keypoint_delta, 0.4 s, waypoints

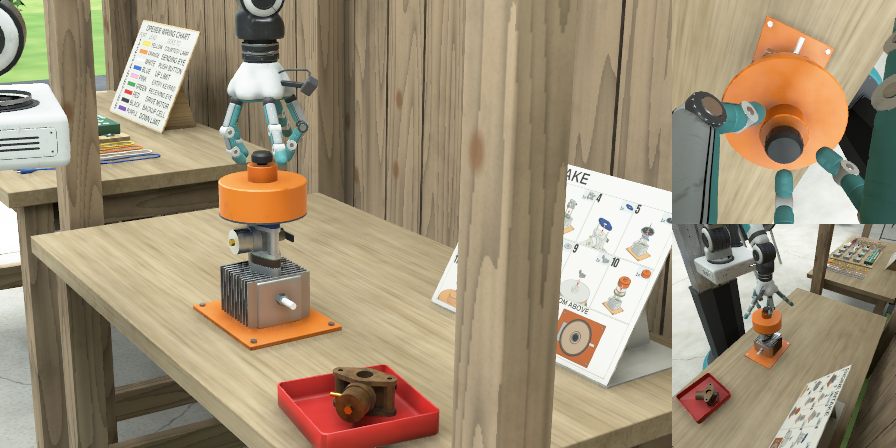R -120 367 1684, 0 100 0, -100 0 -1, 62, tips 0 -39 146, 112 -36 130, 23 32 147, -23 32 147, -112 -37 130. Base. Camera 1395, 0 28 96, 100 0 0

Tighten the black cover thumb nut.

R500500500486500500514500500t500507500i501500499m495494500r505494500l500500500 B500500500
